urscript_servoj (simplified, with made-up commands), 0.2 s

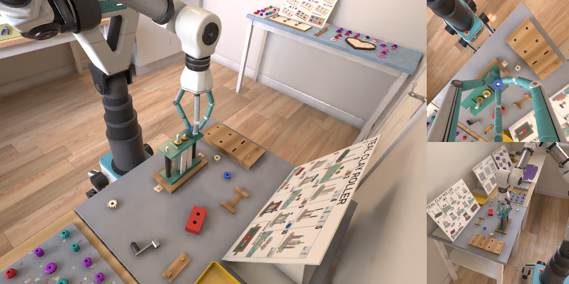R joints 132 24 -122 124 114 -61 68, 470 -30 154, 0 0 -100, 96 27 0, 19, tips 0 -16 198, 14 8 199, -13 8 199. Torso joints 307. Base. Camera 835 -450 637, -41 60 -69, 76 64 10
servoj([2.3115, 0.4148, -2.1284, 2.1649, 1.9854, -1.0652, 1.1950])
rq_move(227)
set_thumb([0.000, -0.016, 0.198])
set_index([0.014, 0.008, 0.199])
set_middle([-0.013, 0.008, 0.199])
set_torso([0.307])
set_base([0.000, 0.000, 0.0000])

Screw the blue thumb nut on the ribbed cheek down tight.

servoj([2.3754, 0.3650, -2.1993, 2.1591, 2.0457, -0.9902, 1.7225])
rq_move(249)
set_thumb([0.000, -0.002, 0.194])
set_index([-0.006, -0.003, 0.191])
set_middle([0.007, -0.003, 0.191])
set_torso([0.308])
set_base([0.000, 0.000, -0.0001])
